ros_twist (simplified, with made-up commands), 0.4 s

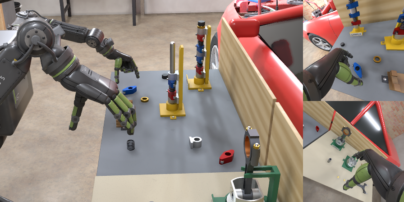R 397 -446 379, 0 0 -100, 100 0 0, 96, tips 15 -12 123, 21 106 124, 4 106 125, -13 107 122, -28 104 102. L 411 477 70, 17 -29 -94, -85 -53 1, 60, tips 15 4 125, 15 -98 125, 6 -43 74, -10 -40 66, -21 -39 59. Base. Camera 490 -1196 816, 1 89 -46, 100 -2 -2

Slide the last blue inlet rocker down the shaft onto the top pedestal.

right_twist: {linear: {x: -0.001, y: 0.000, z: 0.001}, angular: {x: 0.00, y: 0.00, z: 0.00}}
right_gripper: {position: 0.096}
right_thumb: {thumb_x: 0.000, thumb_y: 0.000, thumb_z: 0.000}
right_index: {index_x: 0.000, index_y: 0.000, index_z: 0.000}
right_middle: {middle_x: 0.000, middle_y: 0.000, middle_z: 0.000}
right_ring: {ring_x: 0.000, ring_y: 0.000, ring_z: 0.000}
right_little: {little_x: 0.000, little_y: 0.000, little_z: 0.000}
left_twist: {linear: {x: -0.009, y: 0.005, z: -0.024}, angular: {x: -0.29, y: -0.21, z: 0.00}}
left_gripper: {position: 0.059}
left_thumb: {thumb_x: 0.000, thumb_y: 0.000, thumb_z: 0.000}
left_index: {index_x: 0.000, index_y: 0.000, index_z: 0.000}
left_middle: {middle_x: 0.000, middle_y: 0.000, middle_z: 0.000}
left_ring: {ring_x: 0.000, ring_y: 0.000, ring_z: 0.000}
left_little: {little_x: 0.000, little_y: 0.000, little_z: 0.000}
cmd_vel: {linear: {x: 0.000, y: 0.000}, angular: {z: 0.000}}
